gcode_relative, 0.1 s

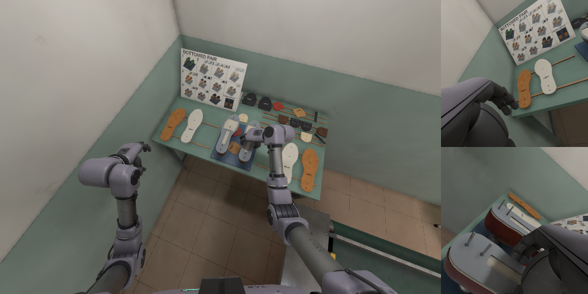R 541 -172 916, 3 2 -100, 45 89 3, 53, tips 15 13 125, 24 81 125, 5 82 125, -12 43 55, -28 40 51. L 430 310 1058, 0 0 -100, -100 0 0, 71, tips 15 -4 124, 24 -90 126, 5 -90 126, -11 -40 66, -27 -38 60. Base. Camera 218 -2 1652, 39 -2 -92, -4 -100 0

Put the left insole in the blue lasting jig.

T1 G91 G1 X0.0 Y0.0 Z0.0 A0.0 B0.0 C0.0 S38.7
T1 M100 (thumb) -2.0 -24.0 4.0
T1 M100 (index) 1.0 12.0 1.0
T1 M100 (middle) 0.0 11.0 2.0
T2 G91 G1 X0.0 Y0.0 Z0.0 A0.0 B0.0 C0.0 S70.3
